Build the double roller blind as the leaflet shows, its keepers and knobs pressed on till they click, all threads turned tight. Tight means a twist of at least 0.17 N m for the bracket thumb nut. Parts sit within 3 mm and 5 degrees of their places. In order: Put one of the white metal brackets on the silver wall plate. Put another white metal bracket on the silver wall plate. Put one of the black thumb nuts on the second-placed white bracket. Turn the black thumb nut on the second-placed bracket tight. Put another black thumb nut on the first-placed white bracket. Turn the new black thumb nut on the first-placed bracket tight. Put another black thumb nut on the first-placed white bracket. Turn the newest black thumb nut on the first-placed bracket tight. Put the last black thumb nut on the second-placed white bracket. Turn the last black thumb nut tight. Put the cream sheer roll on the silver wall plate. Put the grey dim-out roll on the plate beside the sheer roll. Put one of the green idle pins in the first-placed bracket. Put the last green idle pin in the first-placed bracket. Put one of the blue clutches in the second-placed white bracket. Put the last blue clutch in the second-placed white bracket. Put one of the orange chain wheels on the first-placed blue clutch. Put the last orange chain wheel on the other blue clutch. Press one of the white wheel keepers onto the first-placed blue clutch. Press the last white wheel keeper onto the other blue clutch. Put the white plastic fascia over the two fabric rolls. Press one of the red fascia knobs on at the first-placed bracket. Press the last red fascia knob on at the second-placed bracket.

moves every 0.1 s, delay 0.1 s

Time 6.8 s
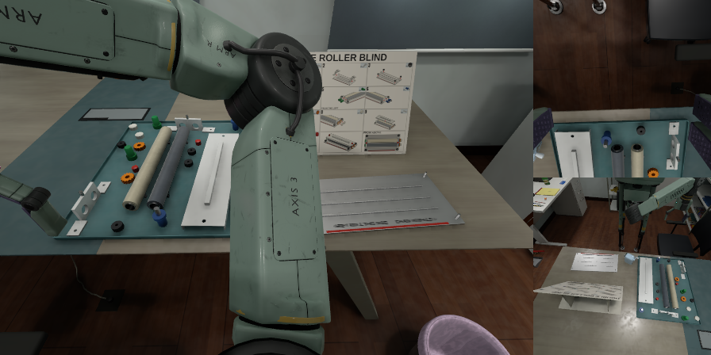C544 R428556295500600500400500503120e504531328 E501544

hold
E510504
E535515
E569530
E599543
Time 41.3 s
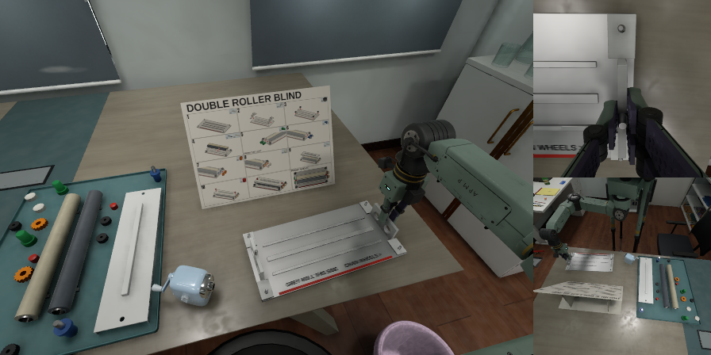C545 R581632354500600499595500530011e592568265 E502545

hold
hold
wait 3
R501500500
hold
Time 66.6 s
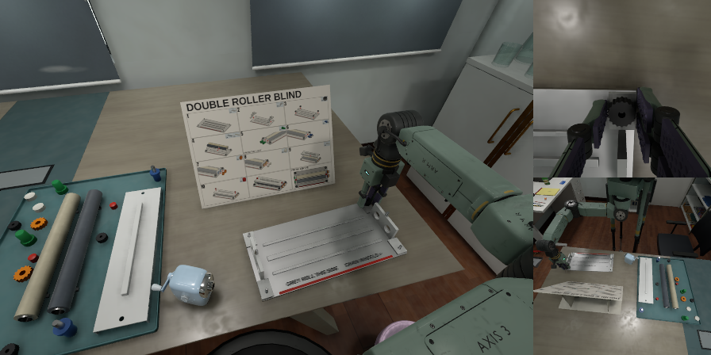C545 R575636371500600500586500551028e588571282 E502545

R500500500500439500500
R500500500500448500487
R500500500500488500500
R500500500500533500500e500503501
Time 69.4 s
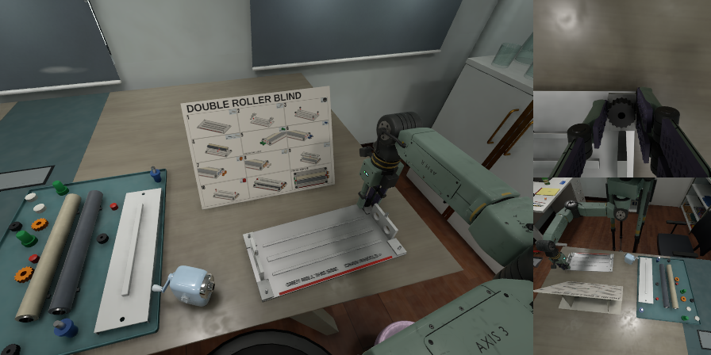C545 R575637372500600500586500550028e588573282 E502545

R500500500500438500500
R500500500500442500500
R500500500500464500500
R500500500500486500500
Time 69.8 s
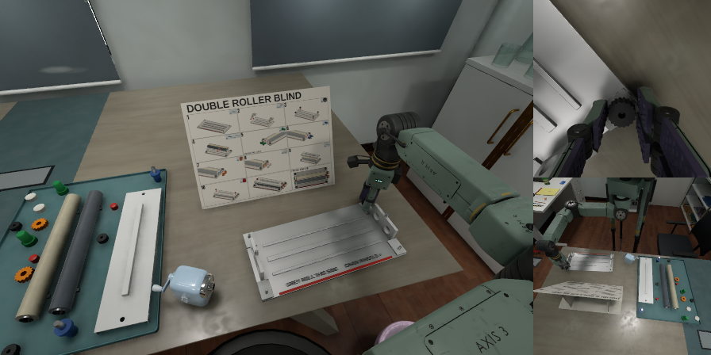C545 R575637372500600500528500596028e588573282 E502545

hold
hold
R500500500500525500487e500502500
R499500500500549500500
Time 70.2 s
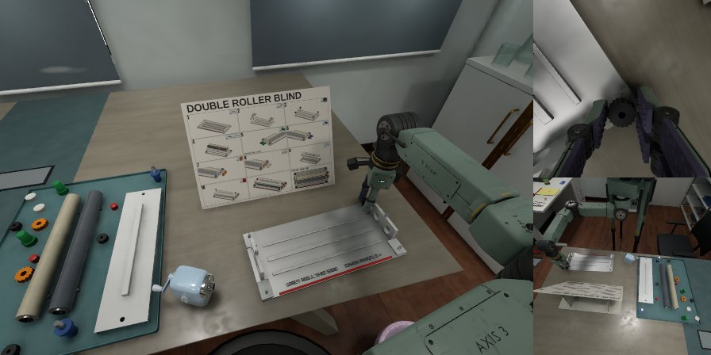C545 R575637372500600500539500592028e588573282 E502545

R499500500500559500500
R500499500500560500500
R501499499500560500500
R501499499500553500507e500500501
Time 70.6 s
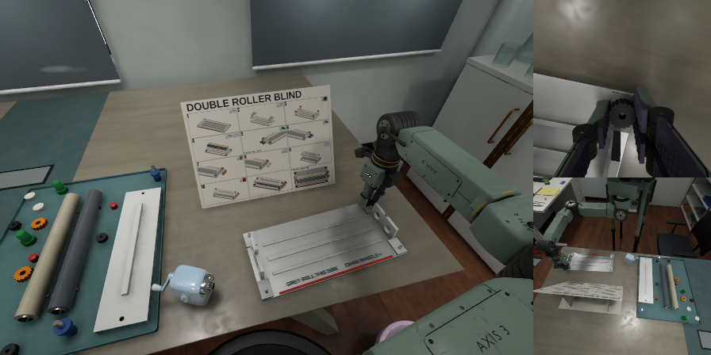C545 R575637372500600500595500530021e588571282 E502545

R500499500500513500500
R500500500500467500500
R500501500500444500500
R500500500500440500500
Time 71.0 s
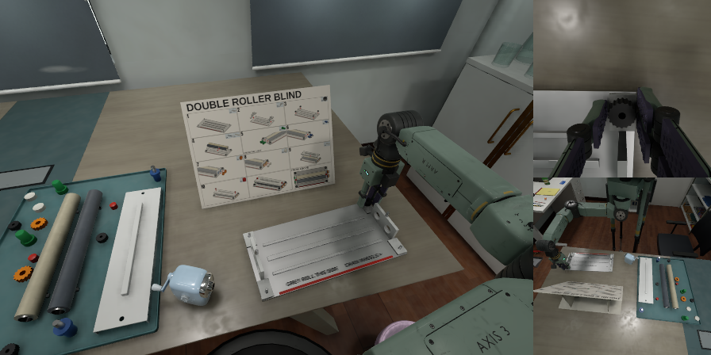C545 R575637372500600500586500551029e588572282 E502545

R500500500500439500500
R500500500500448500487
R500500500500489500500
R500500500500534500500
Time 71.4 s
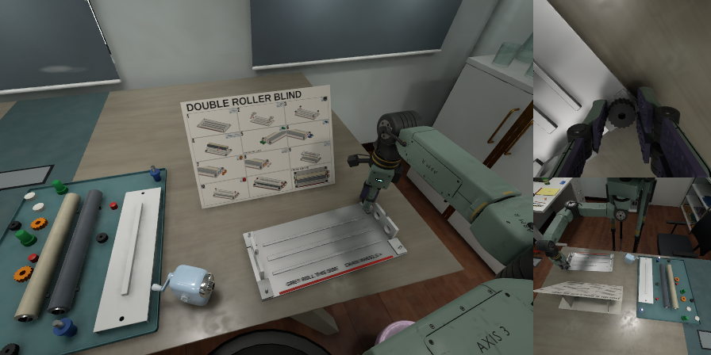C545 R575637372500600500541500591024e588572282 E502545

R500500500500557500500e500503501
R500500500500561500500
R500500500500560500500
R500500500500553500507
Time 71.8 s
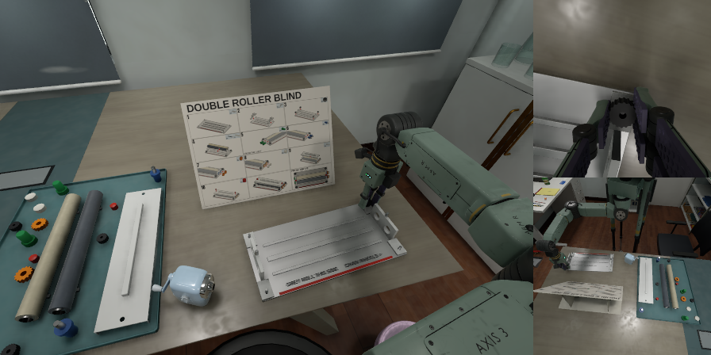C545 R575637372500600500596500529021e588573282 E502545

R500500500500512500500
R500500500500467500500
R500500500500444500500
R500500500500439500500
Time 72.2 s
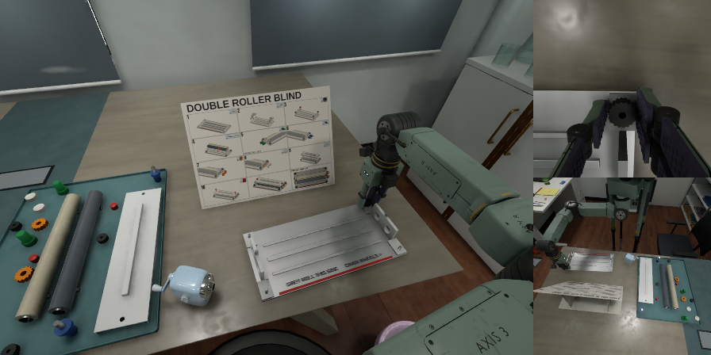C545 R575637372500600500586500552029e588573282 E502545

R500500500500440500500
R500500500500448500487
R500500500500489500500
R500500500500533500500
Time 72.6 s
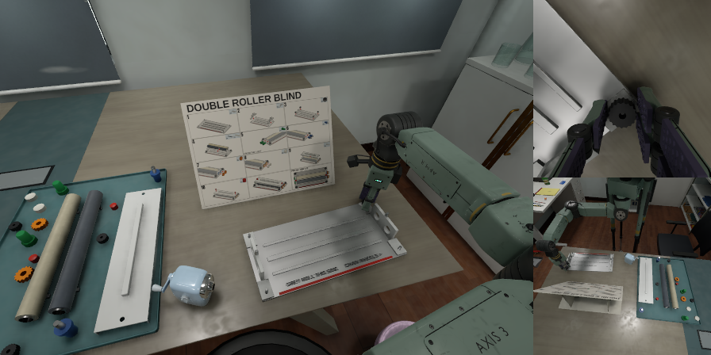C545 R575637372500600500542500591023e588573282 E502545

R500500500500556500500e500501500
R500500500500561500500
R500500500500560500500
R500500500500552500507
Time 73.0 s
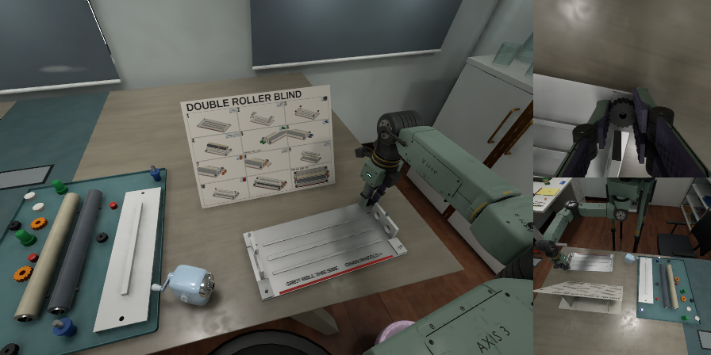C545 R575636372500600500596500529021e588572282 E502545

R501500500500512500500
R501500500500466500500
R500500500500444500500
R500500500500439500500
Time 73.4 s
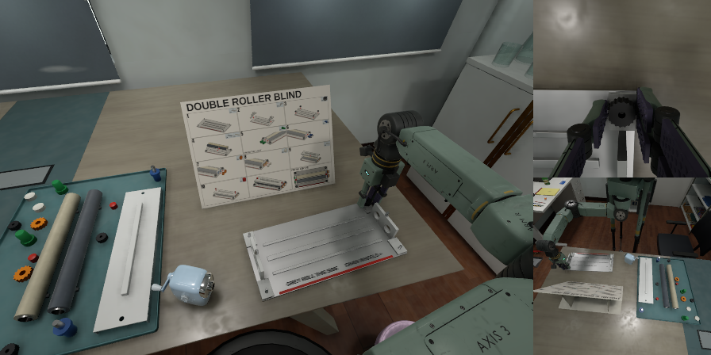C545 R575637372500600500586500551028e588572282 E502545

R500500500500440500500
R500500500500449500487
R500500500500489500500e500503501
R500500500500533500500
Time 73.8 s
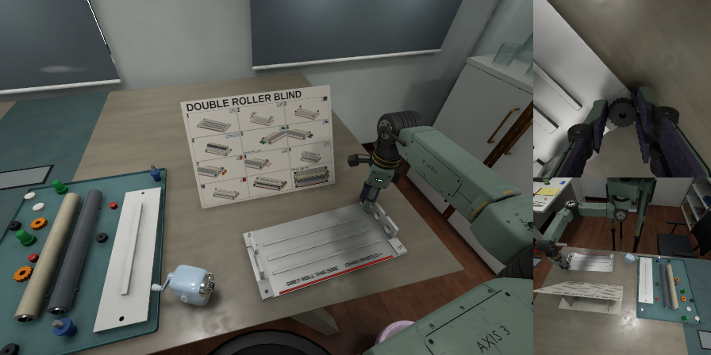C545 R575637372500600500542500591022e588572282 E502545

R500500500500556500500
R500500500500561500500
R500500500500561500500
R500500500500553500510
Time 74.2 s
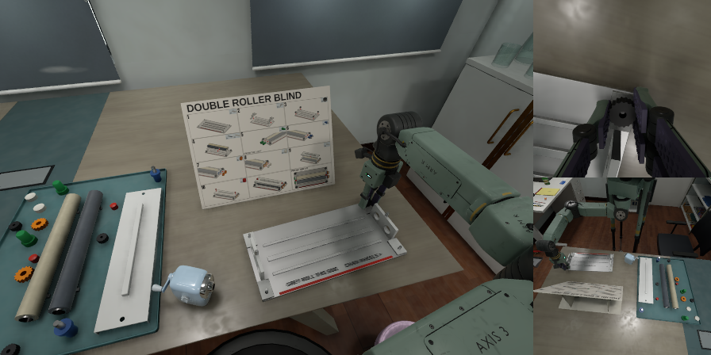C545 R575637372500600500596500529021e588572282 E502545

R500500500500511500507
R500500500500467500500
R500500500500444500500e500503500
R500500500500440500500
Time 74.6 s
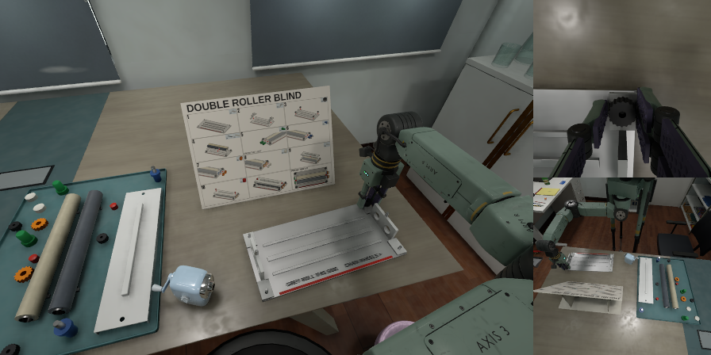C545 R575637372500600500586500551028e588572282 E502545

R500500500500440500500
R500500500500447500487
R500501500500488500500
R500501500500533500500
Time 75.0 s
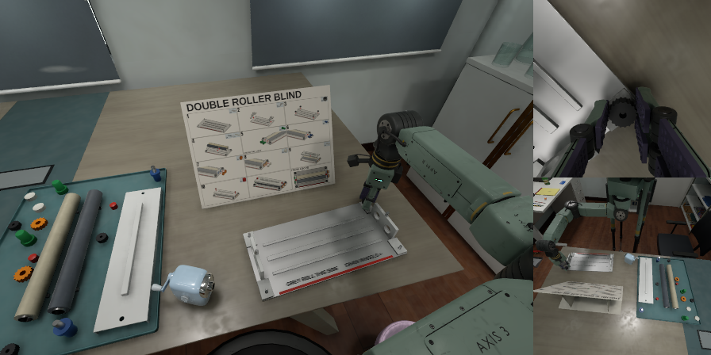C545 R575637372500600500542500591022e588572282 E502545

R500501499500556500500e500501501
R500500499500561500500
R500500500500561500500
R500500500500553500510
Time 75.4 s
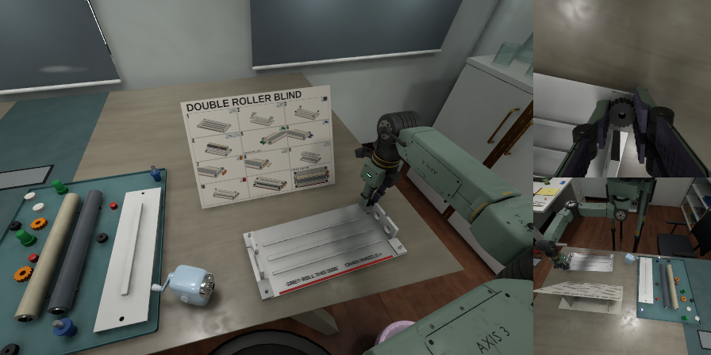C545 R575637372500600500596500529021e588572282 E502545

R500500500500511500507
R500500500500467500500
R500500500500445500500
R500500500500440500500
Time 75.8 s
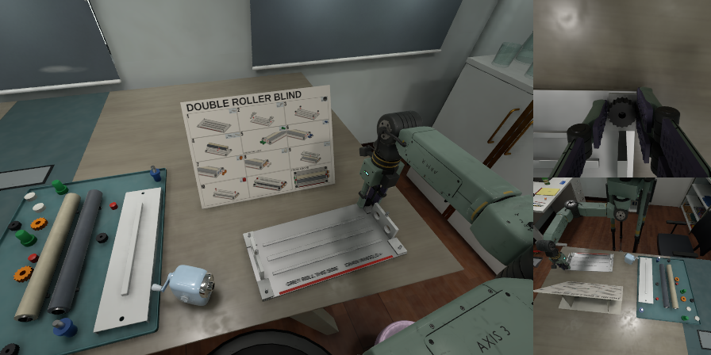C545 R575637372500600500586500551029e588572282 E502545

R500500500500440500500
R500500500500448500487
R500500500500489500500e500504501
R500500500500534500500
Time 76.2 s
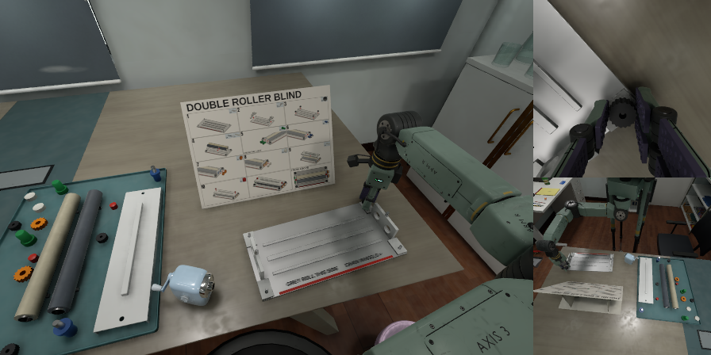C545 R575637372500600500542500591022e588573282 E502545

R500500500500556500500
R500500500500560500500
R500500500500560500500
R500500500500552500510
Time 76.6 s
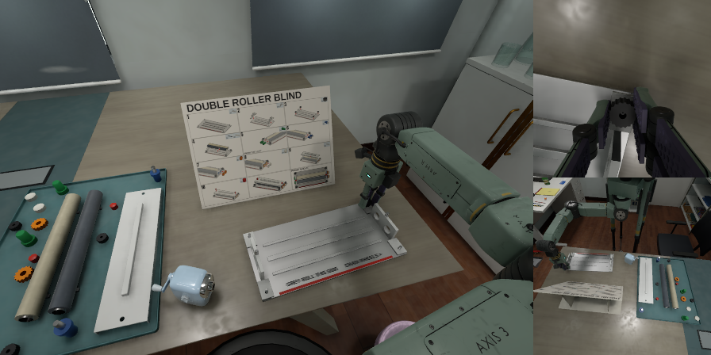C545 R575637372500600500596500529021e588572282 E502545

R500500500500512500507
R500500500500467500500
R500500500500444500500
R500500500500440500500
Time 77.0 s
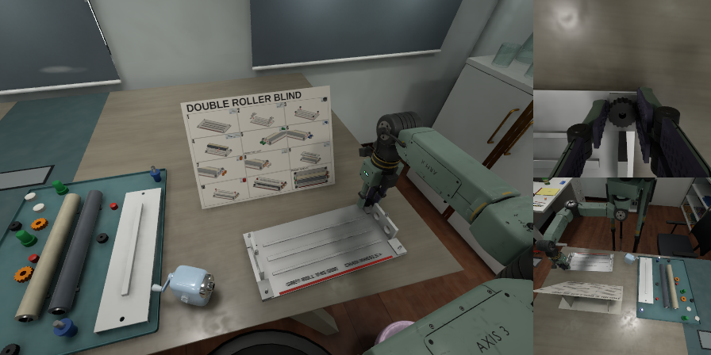C545 R575637372500600500586500551028e588572282 E502545

R500500500500440500500
R500500500500443500500e500505501
R500500500500464500500
R500501500500486500500
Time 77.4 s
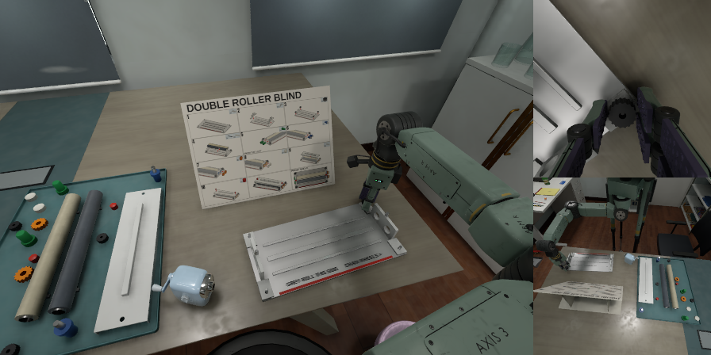C545 R575637372500600500529500596028e588574282 E502545

hold
hold
R500499500500525500487
R500499500500549500500
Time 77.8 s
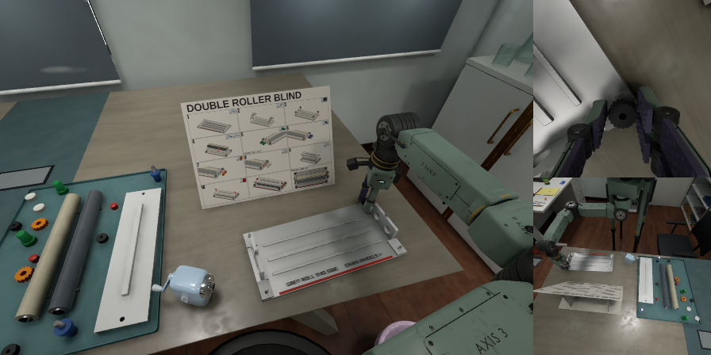C545 R575637372500600500539500592028e588574282 E502545

R500500500500560500500
R500500500500560500500
R501500500500560500500
R501500500500553500507
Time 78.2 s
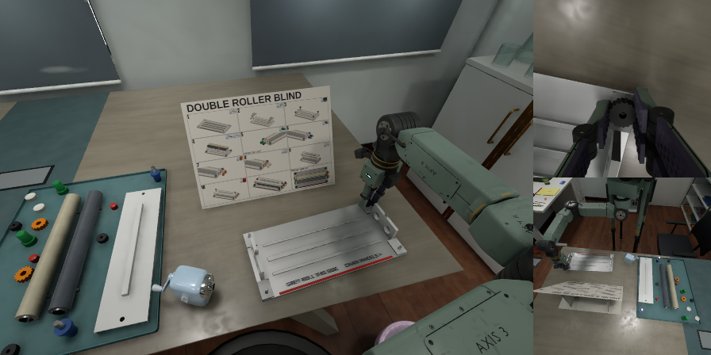C545 R575637372500600500596500529021e588573282 E502545

R501500500500511500500
R500500500500467500500
R499501500500445500500
R499500500500439500500
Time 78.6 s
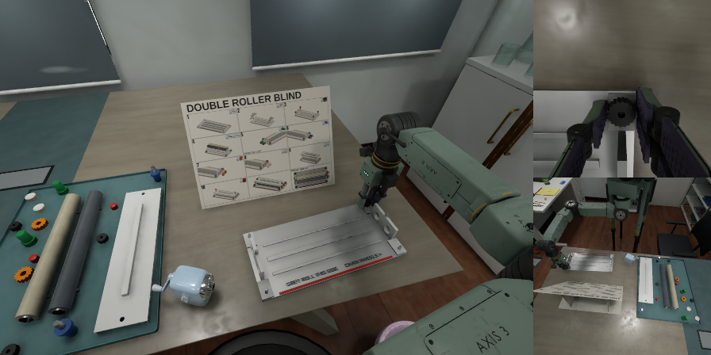C545 R575637372500600500586500551029e588572282 E502545

R500500500500439500500
R500500500500448500487e500505501
R500500500500488500500
R500500499500533500500
